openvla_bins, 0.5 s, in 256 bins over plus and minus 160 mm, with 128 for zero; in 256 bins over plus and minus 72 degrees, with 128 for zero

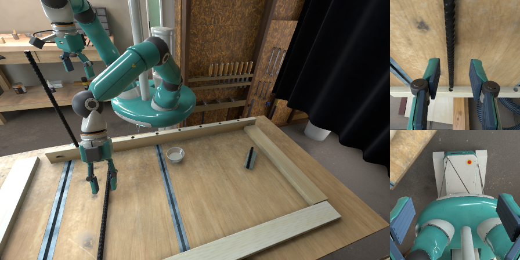R -419 -205 638, -6 78 62, -90 -31 31, 96. L -261 161 503, 7 98 20, 96 -12 24, 37. Camera 514, 6 -78 -62

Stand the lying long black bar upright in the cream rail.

128 128 128 128 128 128 255 123 133 129 128 127 127 98
